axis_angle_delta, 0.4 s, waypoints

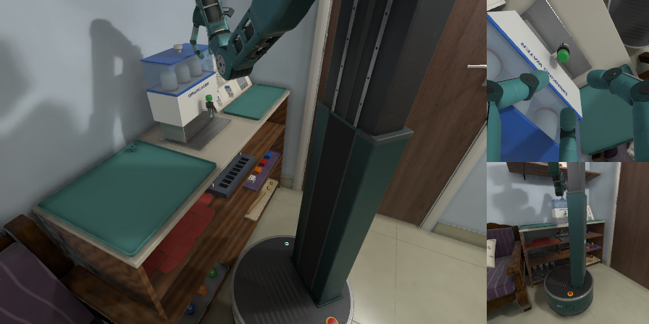R 158 -486 1122, 0 -2 -100, 34 94 -2, 46, tips 0 -31 153, 27 16 153, -28 16 153. Base. Camera 363 467 1362, -25 -75 -61, -94 33 -2

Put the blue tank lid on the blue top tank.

position: -1.0 1.3 -0.4; rotation: 0.41 0.00 -0.91 2.7; gripper: 4.6; thumb: 0.0 0.0 0.0; index: 0.1 0.1 0.0; middle: 0.0 0.0 0.0
